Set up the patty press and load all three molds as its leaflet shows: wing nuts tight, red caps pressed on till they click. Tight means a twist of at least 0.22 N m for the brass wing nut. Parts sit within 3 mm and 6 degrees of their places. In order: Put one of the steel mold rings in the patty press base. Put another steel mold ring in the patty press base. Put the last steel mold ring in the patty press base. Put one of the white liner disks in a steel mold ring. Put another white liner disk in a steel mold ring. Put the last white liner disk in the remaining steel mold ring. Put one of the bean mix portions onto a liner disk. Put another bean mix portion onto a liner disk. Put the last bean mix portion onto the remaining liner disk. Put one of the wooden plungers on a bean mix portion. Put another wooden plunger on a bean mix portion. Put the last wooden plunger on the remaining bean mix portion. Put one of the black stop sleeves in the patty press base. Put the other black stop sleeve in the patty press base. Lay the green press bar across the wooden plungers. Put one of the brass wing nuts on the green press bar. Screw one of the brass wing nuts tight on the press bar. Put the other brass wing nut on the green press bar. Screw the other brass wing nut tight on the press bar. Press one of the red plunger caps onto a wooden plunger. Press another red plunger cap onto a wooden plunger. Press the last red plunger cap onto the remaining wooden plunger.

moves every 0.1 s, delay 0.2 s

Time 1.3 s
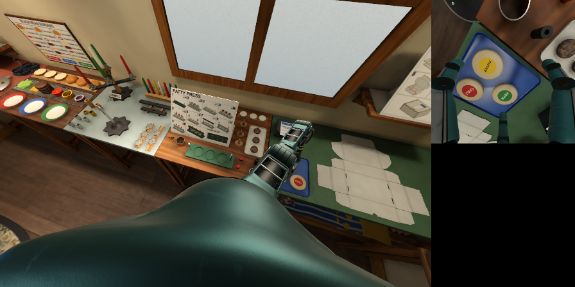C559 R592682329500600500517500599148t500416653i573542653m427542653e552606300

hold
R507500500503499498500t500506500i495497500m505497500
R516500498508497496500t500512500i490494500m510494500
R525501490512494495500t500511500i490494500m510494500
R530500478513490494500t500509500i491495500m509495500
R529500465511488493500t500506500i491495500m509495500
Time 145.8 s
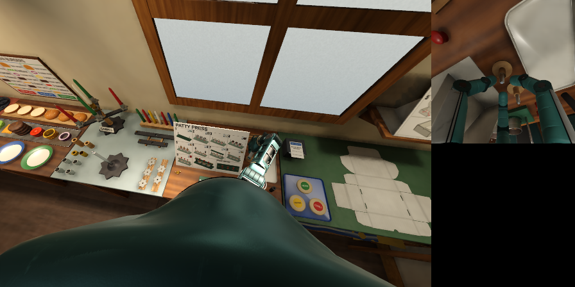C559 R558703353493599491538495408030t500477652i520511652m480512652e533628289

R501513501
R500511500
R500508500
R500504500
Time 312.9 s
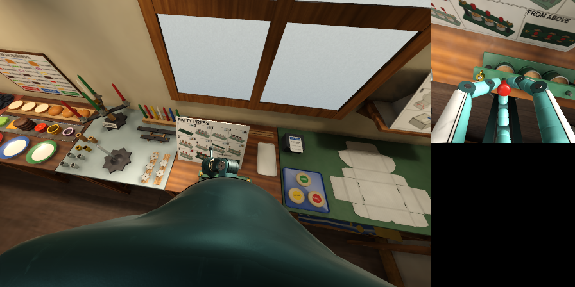C559 R495687318494599511589510456016t500486651i514508651m485509651e502645240

R500496498503484500500i487496494m512496495
R500497499503486500500i487496494m512496495
R500498499502490501500i487496494m512496495
R500499500501495501500i487496494m512496494
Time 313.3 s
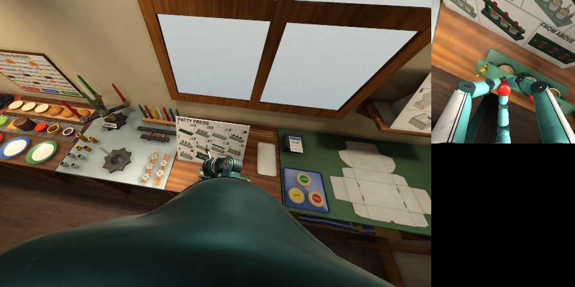C559 R495685318490598515597513480016t500485651i514508651m485509651e502645243

R500500500500498500500i487496494m512496494
Ri487496494m512496494
Ri487496494m512496495
Ri487496494m512496495
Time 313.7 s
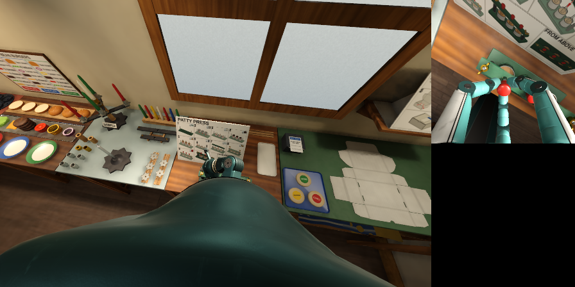C559 R495685318488598516598514488016t500485651i514508651m485509651e502645244

Ri487496494m512496495
Ri487496494m512496494
Ri487496494m512496494
Ri487496494m512496494
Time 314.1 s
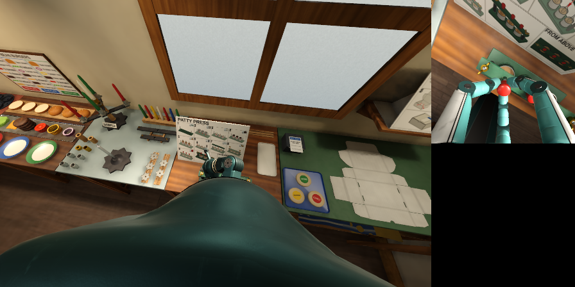C559 R495685318488598516598514488016t500485651i514508651m485509651e502645244

Ri487496494m512496494
R500501500499500500500i487496494m512496494
R500507501493500501500i487496494m512496495
R500513502489500501500i487496494m512496495
R500515502492500501500i487496494m512496495
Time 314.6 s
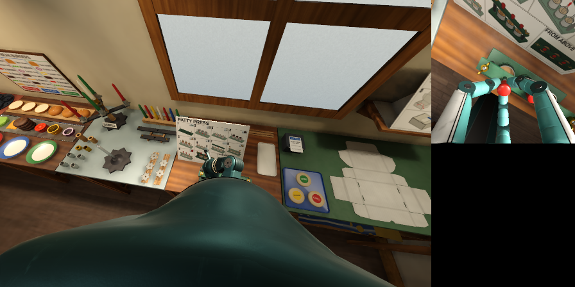C559 R495685318488598515598514488016t500485651i514508651m485509651e502645244

R500513501i487496494m512496494
R500510500i487496494m512496494
R500507499i487496494m512496494
R500504499i487496494m512496494
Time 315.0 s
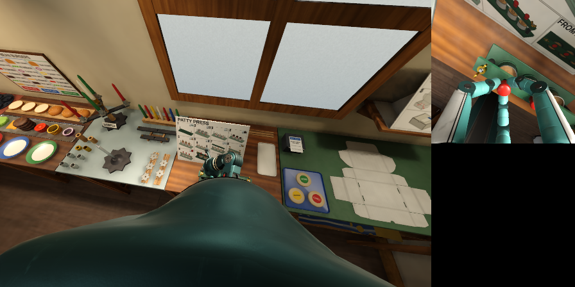C559 R494691318487599504598514486016t500485651i514508651m485509651e504645249

Ri487496494m512496494
Ri487496494m512496494
Ri487496494m512496494
Rt500504498i490497496m509497496
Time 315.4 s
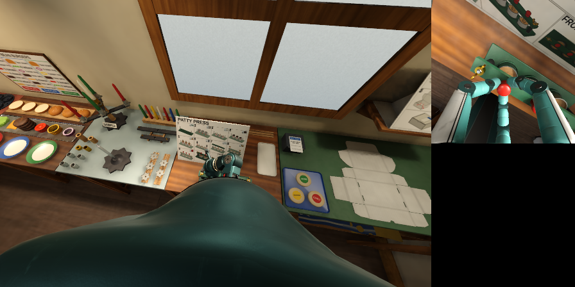C559 R495693318487599504598514486016t500485651i514508651m485509651e504645249

Rt500501499i497499499m503499499
Rt500499500i501500500m499500500
Rt500499500i501501500m499501500
Rt500498500i501501500m499501500
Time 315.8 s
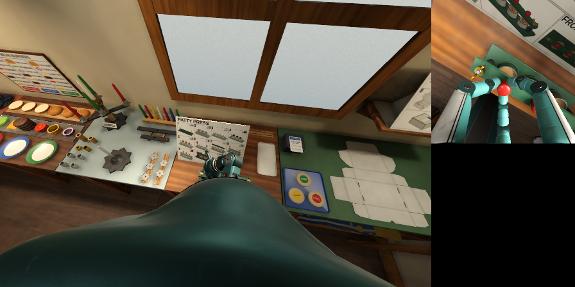C559 R495693318487599504598514486017t500485651i515508651m484509651e504645249

Rt500497500i502501500m498501500
Rt500493500i505503500m495503500
Rt500493501m495503501
Rt500494501m497502501
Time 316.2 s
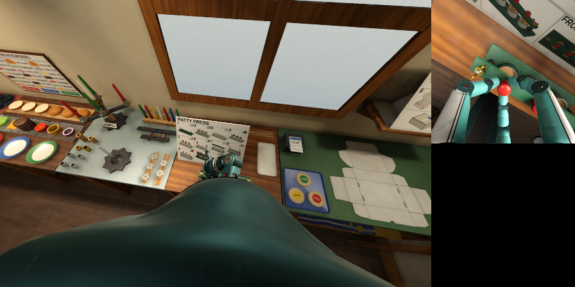C559 R495693318487599504598514486022t500483651i517510652m482510651e504645249

Ri502501501
hold
hold
R500499500499500499500i501500500
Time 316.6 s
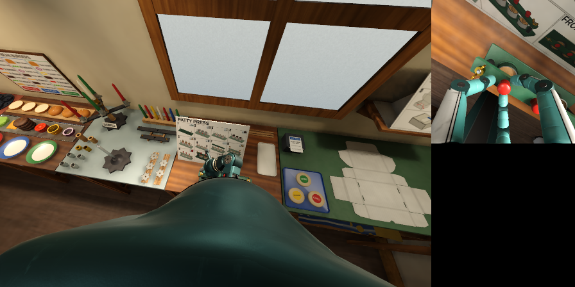C559 R495693318487599504598514486034t500475652i522513652m478513652e504645249

R500498500498500496500
R500497501498500493500
R500497501498500491500
R500497500498500492500
hold
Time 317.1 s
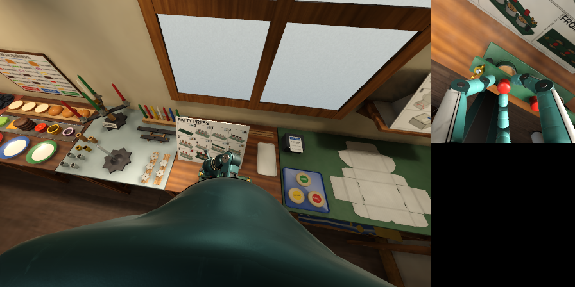C559 R495692318495600502599506486035t500475652i522513652m478513652e504645250

hold
R500500500
hold
hold
Rt500503500i497498500m502499500
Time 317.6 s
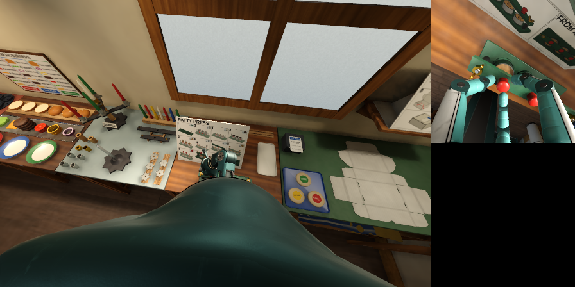C559 R495692318500600500599500486035t500475652i522513652m478513652e504645251

Rt500504500i496498500m504498500
Rt500504500i496498500
Rt500504500i496497500m504498500
Rt500504500i496498500m504498500
Rt500504500i496497500m504498500
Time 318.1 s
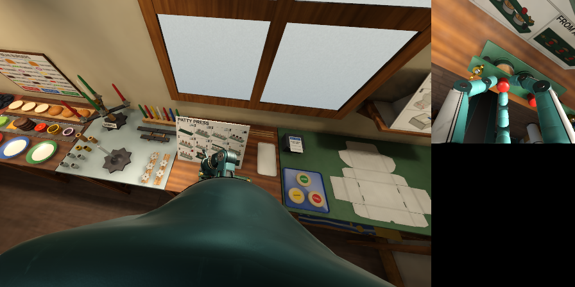C559 R495692318500600500599500486026t500479652i518511652m482511652e504645251

Rt500499500i495497500m499500500
Rt500503499i495497498m504498498
Rt500507497i491495495m510494495
Rt500508497
hold
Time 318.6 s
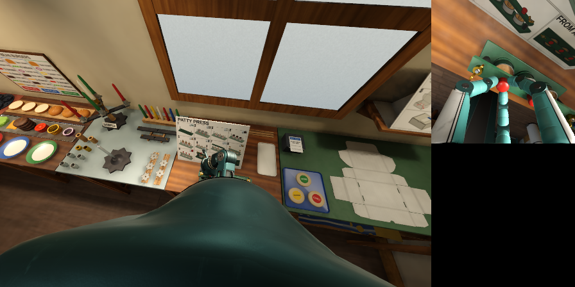C559 R495692318500600500599500486022t500480653i515509653m482510653e504645251

Rt500507497
Ri492495495
R500502500m509494495
R500504500
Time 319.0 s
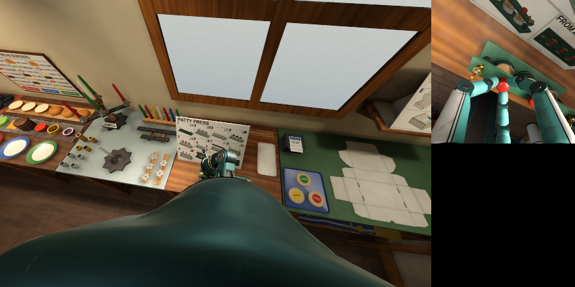C559 R495692318500600500599500486020t500482652i515509652m484509652e504645251

Rt500508496m510494495
Rt500509496i490494495m511493495
R500502500t500510496i488493494m512492494
Rm512492494
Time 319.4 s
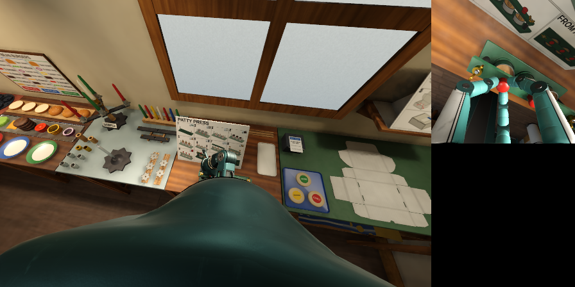C559 R495692318500600501599501486020t500482652i515509652m484509652e504645251

Rm512492494
R500499500m512492494
R500497500
hold
Rt500510495m512492493
Rm512491493
hold
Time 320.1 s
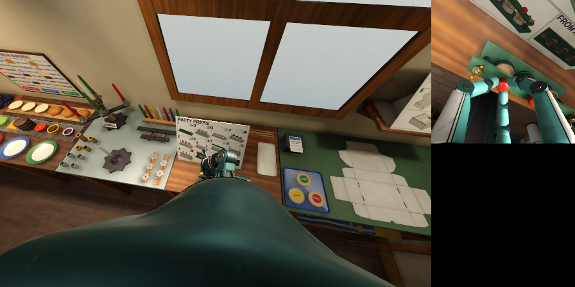C559 R495692318500600500599500486019t500482652i515509652m484509652e504645250

hold
Rm512491493
R500498500m512491493
R500497500m512491493
Rm512491493
Rm512491493
Rm512491493
Ri489494494m512491493
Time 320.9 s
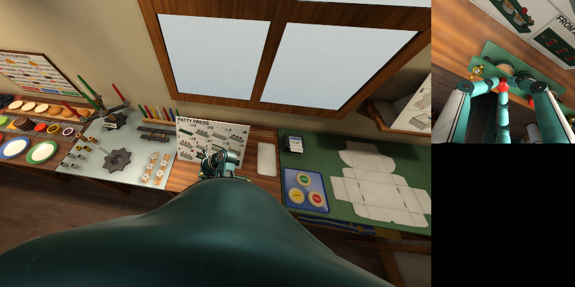C559 R495692318500600500599500486019t500482652i515508652m484509652e504645250

Rt500504498i495497497m506496497
Rt500499500i501500500m499500500
hold
Rt500498500i502501500m499501500
Rt500498500i502501500m498501500
Rt500497500i503502500m497502500
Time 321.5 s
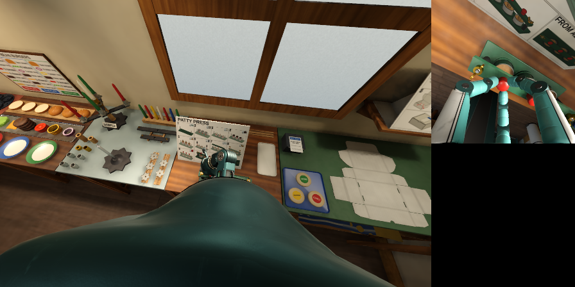C559 R495691318500600501599500486022t500481652i516509652m483510652e504645251

Rt500494500i506503500m495503500
hold
Ri504502500
Rt500498500
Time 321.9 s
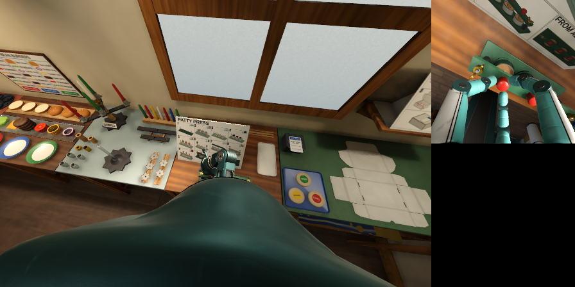C559 R495691318500600500599500486031t500476652i520511652m479512652e504645251

R501494501
R503484503
R513482510501499499500
R527487519502497499500
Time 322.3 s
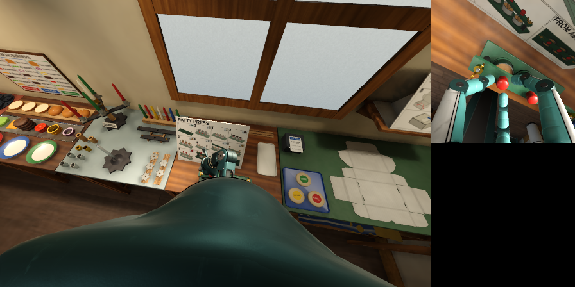C559 R496688318500600500599500486036t500473652i522513652m477513652e504645252

R538496523502496499500
R545505522502496498500
R548512517502495498500
R548516512503495498500
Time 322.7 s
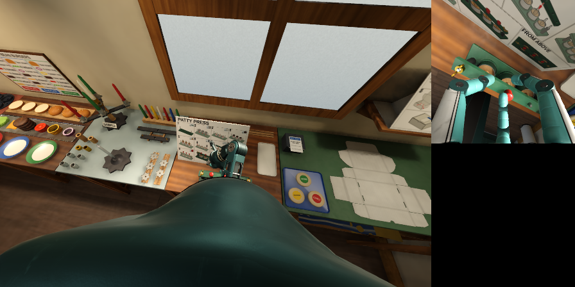C559 R511686327501600504600499491036t500473652i523513652m477513652e508643262

R548518509503495498500
R549519507503495498500
R550519505503494498500
R550519503502493499500
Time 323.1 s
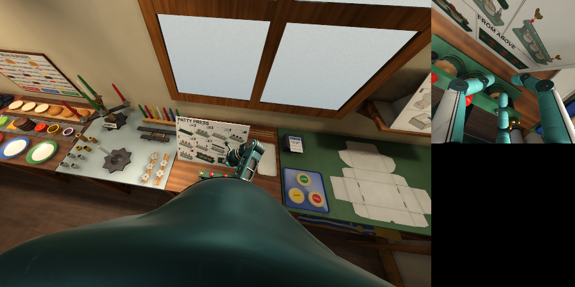C559 R530693332502600508600498498036t500473652i523513652m477513652e514642268

R549519498501492501500
R549518492501490502500
R544514487501490502500
R538509486501491501500
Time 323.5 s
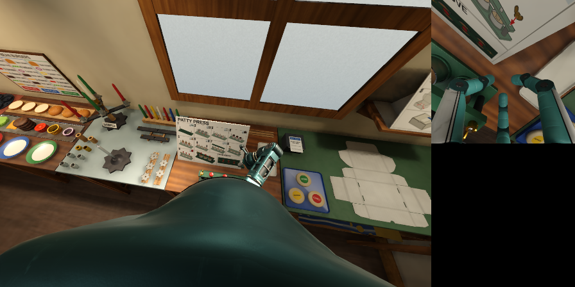C559 R555702331499599511599499512036t500473652i523513652m477513652e530635277

R525505489501493501500
R510501495500497500500
hold
R498500501
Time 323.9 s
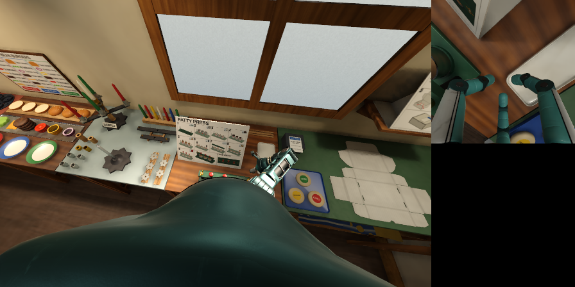C559 R566705327496599512598502521036t500473652i523513652m477513652e538630280

hold
B504500500
B514500500
B528500500
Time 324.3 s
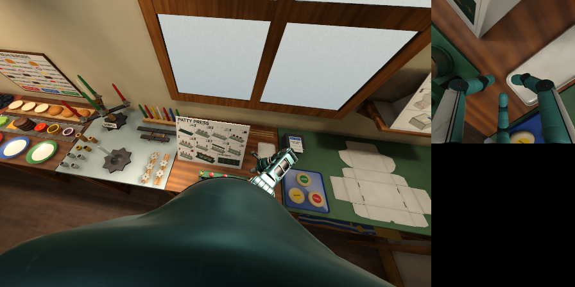C559 R566705327497599511598501521036t500473652i523513652m477513652e539630280

B541500500
B551500500
B557500500
B560500500
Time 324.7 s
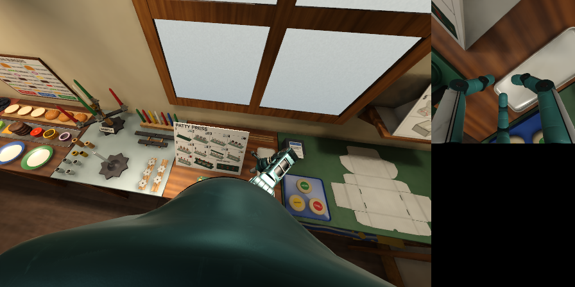C559 R566704328497599512598501521036t500473652i523513652m477513652e538630279

B559500500
B555500500
B547500500
B536500500
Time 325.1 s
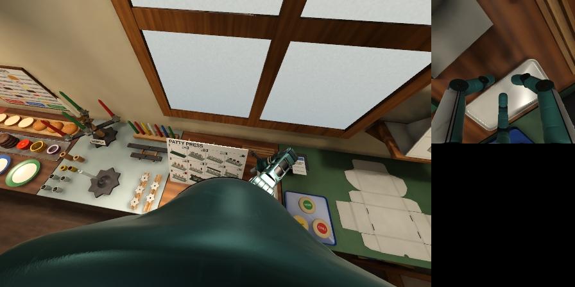C559 R566705327497599511598501521036t500473652i523513652m477513652e538630277

B524500500
B511500500
hold
hold
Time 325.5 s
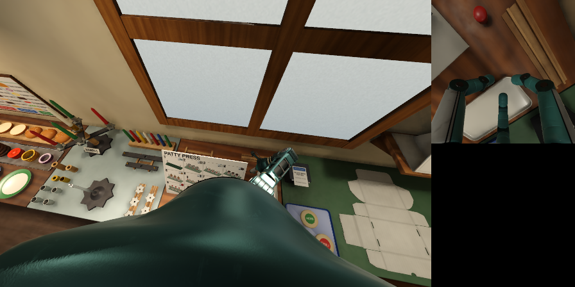C559 R566705326497599511598501521036t500473652i523513652m477513652e538630278

hold
hold
hold
hold
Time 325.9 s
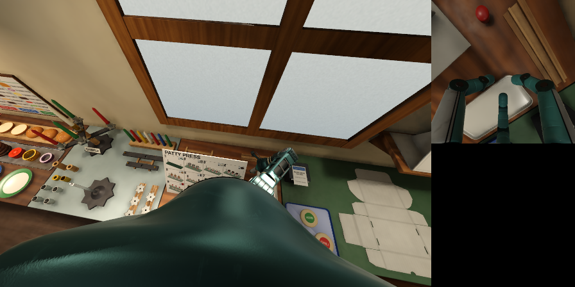C559 R566705327497599512598501521036t500473652i523513652m477513652e539630281

hold
hold
hold
R490500508499495499500
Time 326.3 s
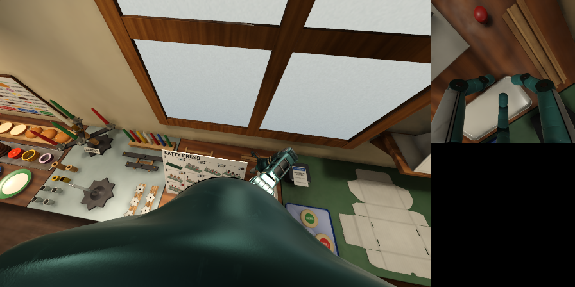C559 R566705327497599511598501521036t500473652i523513652m477513652e538630280

R479501518498490499500
R470500525497487498500
R464500527497484497500
R460500527497483497500
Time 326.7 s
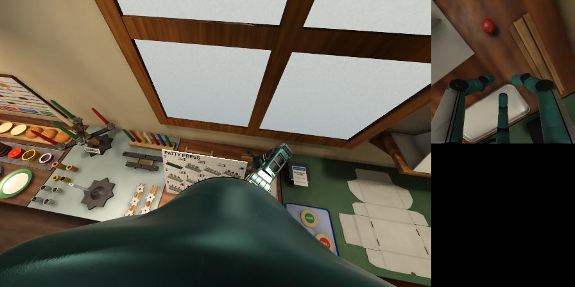C559 R559705332497600509595500531036t500473652i523513652m477513652e536629283

R460500524498483497500
R466502517499486498500
R473505509500491499500
R485504503501495499500
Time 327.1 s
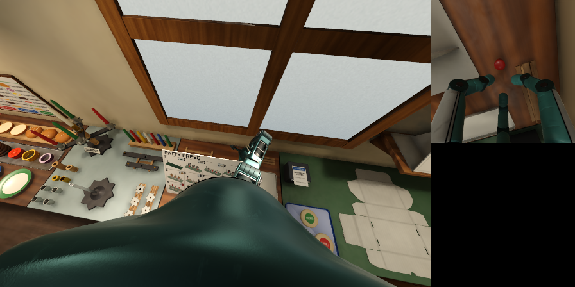C559 R541705343500600505583497555036t500473652i523513652m477513652e527627294

hold
hold
hold
hold
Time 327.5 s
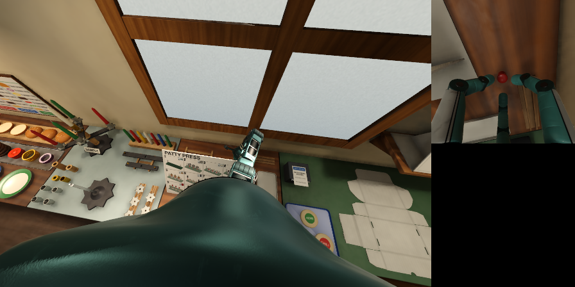C559 R537706344501600505581496559036t500473652i523513652m477513652e525628294

hold
hold
hold
R500501500
hold
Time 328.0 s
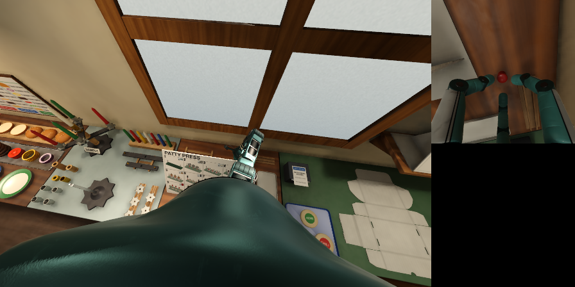C559 R537706344501600506581496559036t500473652i523513652m477513652e525628294

hold
hold
R500505500
R499511500
R499513500
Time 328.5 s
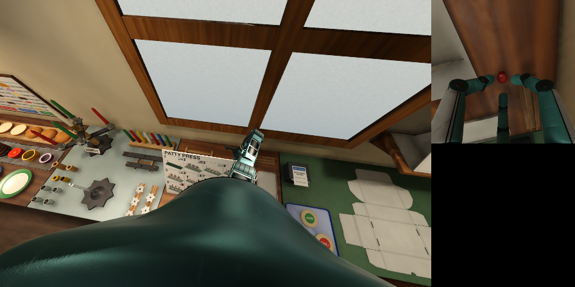C559 R537707344501600506581496559036t500473652i523513652m477513652e525627294

R500513500
R500512501
R500509501
R500505500
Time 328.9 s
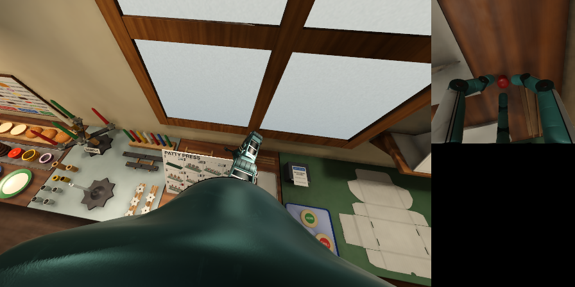C559 R537713344501600505581496559036t500473652i523513652m477513652e527624299

hold
hold
hold
Rt500502500i499499500m502499500
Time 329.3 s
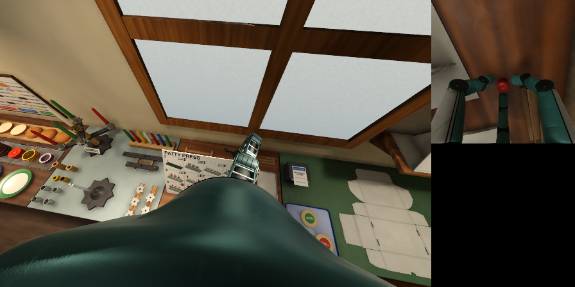C559 R537715344501600506581496559036t500473652i523513652m477513652e527623300

Rt500504500i497498500m504498500
hold
Rt500504500i497498500m504498500
Rt500504500i497498500m504498500
Rt500504500i497498500m504498500
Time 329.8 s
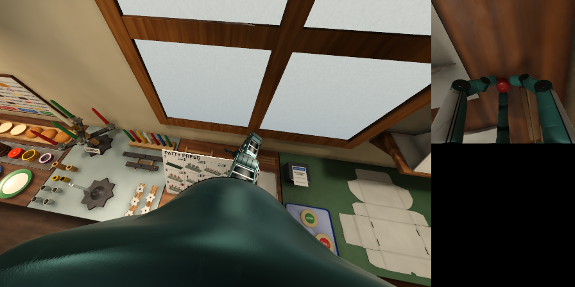C559 R537715344501600506581496559029t500477652i520511652m481511652e527623300

Rt500504500i497498500m504498500
Rt500504500i496498500m504498500
Rt500501499i498499499m503498498
Rt500505497i493496496m508496495
Rt500509496i488493494m512493493
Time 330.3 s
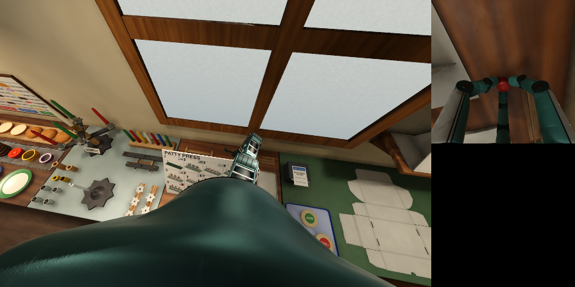C559 R537715344501600506581496559022t500481653i517510653m484509653e527623300

Rt500510495i487493493m513493493
hold
Rt500509496
R500498500
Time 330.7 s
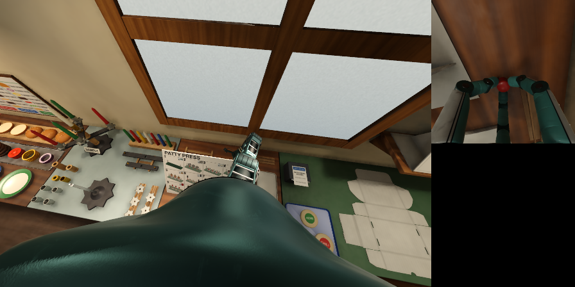C559 R537715344501600506581496559020t500482652i516509652m485509652e527623300

R501490501499501500500
R503482500499502500500
R508481500499506501500t500506498i492495496m508495496
R514485499499510501500t500507497i491494495m510494495
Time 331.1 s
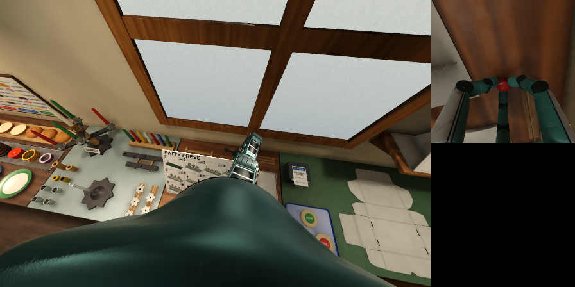C559 R537713344501600505581496559020t500482651i516509652m485509652e527624299

R517488497499512501500t500506497i492495496m508495496
R517491494499514501500
R518491492499515500500
R518491490500516500500t500506498
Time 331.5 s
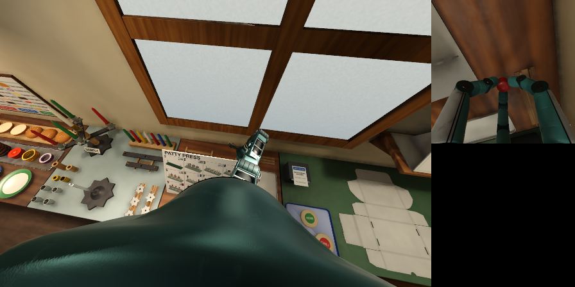C559 R543706344500600504588498547020t500482652i516509652m485509652e529626295

R516492488500517501500
R516492487501517501500
R516492487501516500500
R516491486500516500500
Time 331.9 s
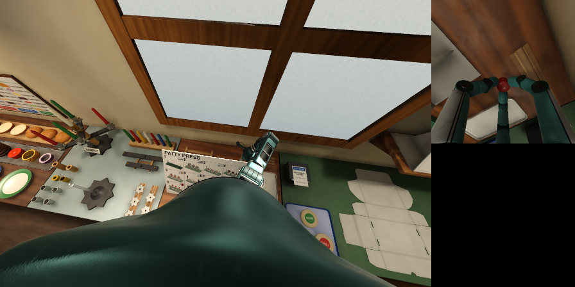C559 R550702340500600503597499524020t500481652i516509652m485509652e531629289

R516491486500517500500
R515492486501516500500
R513492488501514500500
R510493490500511500500
